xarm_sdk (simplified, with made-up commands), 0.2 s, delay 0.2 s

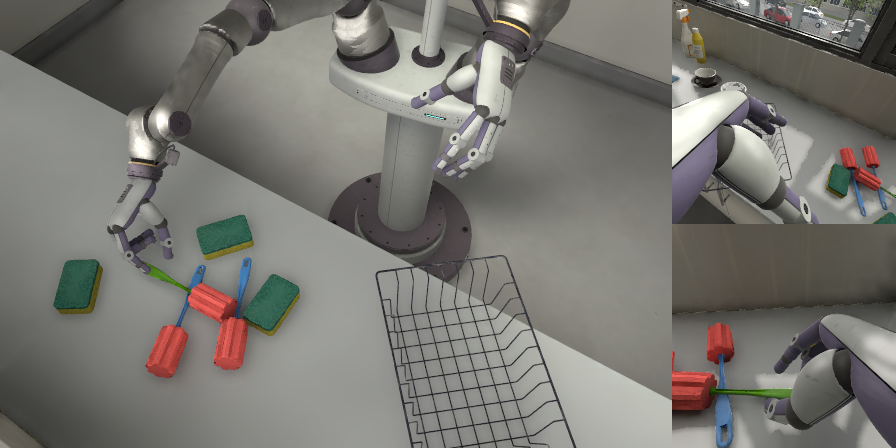R 824 -267 43, 34 56 -76, 91 -40 12, 13, tips 17 27 137, 25 75 138, 5 37 98, -11 30 88. L 598 160 340, 37 -58 -72, -80 -59 6, 106, tips 17 12 136, 28 -115 137, 6 -116 138, -18 -116 134. Camera 1186 264 956, -51 -23 -83, -40 92 0
right.set_servo_cartesian([823.7, -266.8, 43.0, 171.2, -40.2, 71.7])
right.set_gripper_position(103)
right.move_thumb(16.8, 26.6, 136.9)
right.move_index(24.6, 75.0, 138.3)
right.move_middle(5.5, 36.6, 98.1)
right.move_ring(-10.9, 30.5, 88.0)
left.set_servo_cartesian([598.0, 159.8, 339.7, 175.2, -43.6, -50.3])
left.set_gripper_position(850)
left.move_thumb(16.5, 12.1, 135.7)
left.move_index(28.4, -114.9, 137.3)
left.move_middle(5.5, -115.6, 137.8)
left.move_ring(-17.6, -116.0, 133.8)

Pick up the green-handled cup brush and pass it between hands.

right.set_servo_cartesian([838.2, -246.7, 18.1, 171.0, -40.3, 71.7])
right.set_gripper_position(12)
right.move_thumb(16.8, 34.1, 137.0)
right.move_index(24.2, 65.3, 138.3)
right.move_middle(5.5, 36.7, 98.2)
right.move_ring(-10.9, 31.3, 88.0)
left.set_servo_cartesian([598.0, 159.8, 339.6, 175.1, -43.6, -50.3])
